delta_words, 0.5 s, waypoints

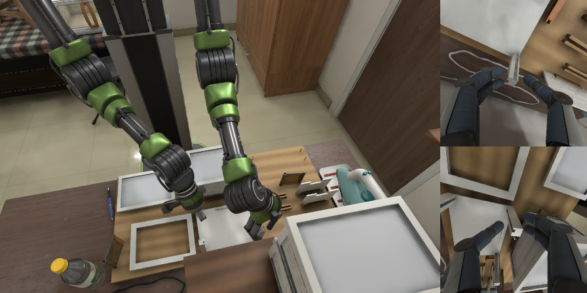R -90 731 307, 0 98 20, -54 -17 82, 32, tips 0 -25 145, 12 24 147, -12 24 147. L 121 729 227, 5 98 -21, 85 7 52, 32, tips 0 25 146, 12 -24 147, -12 -24 146. Base. Camera 842, -1 80 60, 100 1 0

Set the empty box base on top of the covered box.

R right 0 cw 1 close 19t500510500i500490499m500490499 L right 0 tipaway 0 close 18t500490500i500509500m500508500 B500500500
